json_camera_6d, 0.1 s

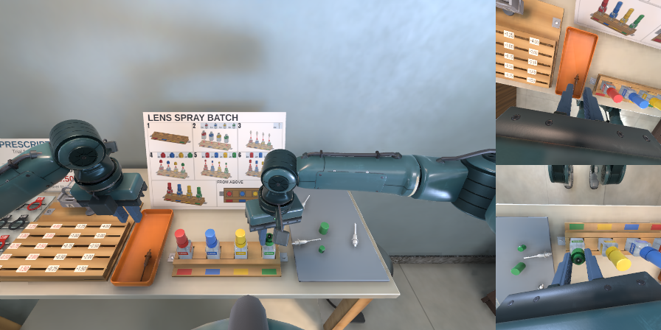R 51 172 518, -3 78 63, -97 13 -20, 24. L -260 114 485, -1 69 72, 100 -1 2, 20. Base. Head 0 40. Camera 1361, 0 -76 -64
{"right": {"position": [0.051, 0.172, 0.518], "rotation": [0.239, 0.618, -0.749, -0.971, 0.129, -0.202], "gripper": 0.024}, "left": {"position": [-0.260, 0.114, 0.485], "rotation": [-0.020, -0.721, 0.693, 1.000, -0.010, 0.019], "gripper": 0.020}, "base": [0.000, 0.000, 0.000], "head": [0.001, 0.700]}

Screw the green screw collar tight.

{"right": {"position": [0.051, 0.174, 0.520], "rotation": [0.238, 0.619, -0.749, -0.971, 0.146, -0.188], "gripper": 0.016}, "left": {"position": [-0.260, 0.114, 0.485], "rotation": [-0.020, -0.722, 0.692, 1.000, -0.010, 0.019], "gripper": 0.020}, "base": [0.000, 0.000, 0.000], "head": [-0.001, 0.700]}
